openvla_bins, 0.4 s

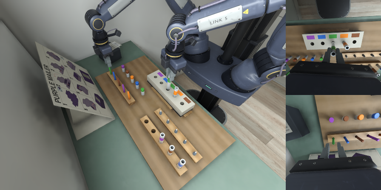R -188 -174 750, 4 60 80, 55 66 -52, 26. L 123 -83 625, 4 60 80, 43 71 -56, 16. Camera 611, -4 -60 -80

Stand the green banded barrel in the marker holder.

128 128 128 128 128 128 59 129 141 146 127 119 115 23
